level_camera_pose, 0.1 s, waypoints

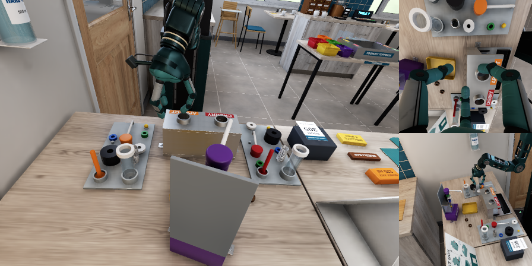R -54 305 485, 0 100 0, 49 0 87, 57, tips 0 -36 152, 32 18 152, -32 18 152. Base. Camera 505, 6 62 78, 100 -10 0
R487576371500600500549500587057t500500500i500500500m500500500 B500500500

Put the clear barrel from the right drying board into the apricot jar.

R486576372500600500549500587057t500499499i501501501 B523501532
